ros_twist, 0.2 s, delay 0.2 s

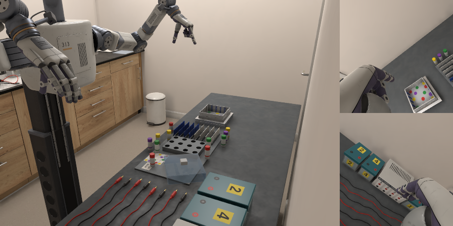R 444 -376 422, 0 0 -100, 100 0 0, 96, tips 15 -12 123, 21 106 124, 4 106 125, -13 107 122, -28 104 102. L 391 500 429, 0 0 -100, -100 0 0, 72, tips 15 12 123, 16 -105 124, 6 -44 74, -10 -40 66, -22 -39 60. Base. Camera 985 -832 632, -42 82 -38, 89 45 -1

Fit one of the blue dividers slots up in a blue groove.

right_twist: {linear: {x: 0.000, y: 0.000, z: 0.000}, angular: {x: 0.00, y: 0.00, z: 0.00}}
right_gripper: {position: 0.096}
right_thumb: {thumb_x: 0.000, thumb_y: 0.000, thumb_z: 0.000}
right_index: {index_x: 0.000, index_y: 0.000, index_z: 0.000}
right_middle: {middle_x: 0.000, middle_y: 0.000, middle_z: 0.000}
right_ring: {ring_x: 0.000, ring_y: 0.000, ring_z: 0.000}
right_little: {little_x: 0.000, little_y: 0.000, little_z: 0.000}
left_twist: {linear: {x: 0.020, y: -0.001, z: -0.149}, angular: {x: 0.02, y: 0.14, z: 0.18}}
left_gripper: {position: 0.072}
left_thumb: {thumb_x: 0.000, thumb_y: 0.000, thumb_z: 0.000}
left_index: {index_x: 0.000, index_y: 0.000, index_z: 0.000}
left_middle: {middle_x: 0.000, middle_y: 0.000, middle_z: 0.000}
left_ring: {ring_x: 0.000, ring_y: 0.000, ring_z: 0.000}
left_little: {little_x: 0.000, little_y: 0.000, little_z: 0.000}
cmd_vel: {linear: {x: 0.000, y: 0.000}, angular: {z: 0.00}}
